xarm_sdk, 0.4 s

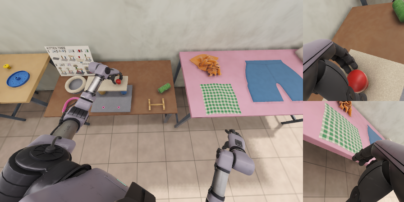R 469 -390 917, 16 -19 -97, 99 4 15, 96, tips 15 -12 123, 26 105 124, 5 106 125, -16 106 122, -40 102 103. L 518 515 909, -14 -5 -99, -98 13 13, 49, tips 15 -15 124, 23 -79 125, 5 -79 125, -11 -40 63, -27 -38 57. Base. Head 28 67. Camera 212 28 1629, 35 19 -92, 47 -88 0
right.set_servo_cartesian([469.1, -390.0, 917.4, 171.1, 11.2, 90.5])
right.set_gripper_position(850)
right.move_thumb(15.0, -12.1, 123.0)
right.move_index(25.9, 105.5, 124.4)
right.move_middle(5.0, 106.4, 125.3)
right.move_ring(-16.1, 106.2, 121.7)
right.move_little(-39.7, 102.1, 103.2)
left.set_servo_cartesian([517.7, 515.4, 909.2, 172.4, -3.9, -97.0])
left.set_gripper_position(438)
left.move_thumb(15.2, -14.7, 124.2)
left.move_index(23.4, -78.9, 125.3)
left.move_middle(5.0, -79.3, 125.0)
left.move_ring(-11.3, -39.8, 63.1)
left.move_little(-27.2, -38.1, 56.9)
base.move(0.0, 0.0, 0.0)
head.move(28.1, 66.6)

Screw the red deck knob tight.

right.set_servo_cartesian([469.5, -390.2, 917.6, 171.1, 11.3, 90.5])
right.move_thumb(15.0, -12.0, 123.1)
right.move_index(25.9, 105.4, 124.4)
right.move_middle(5.0, 106.3, 125.3)
right.move_ring(-16.1, 106.2, 121.8)
right.move_little(-39.7, 102.0, 103.2)
left.set_servo_cartesian([517.7, 514.4, 909.0, 175.7, -4.0, -47.0])
left.set_gripper_position(443)
left.move_thumb(15.3, -14.7, 124.3)
left.move_index(22.9, -79.1, 125.3)
left.move_middle(5.0, -79.6, 125.0)
left.move_ring(-11.4, -40.3, 65.6)
left.move_little(-27.3, -37.3, 59.2)
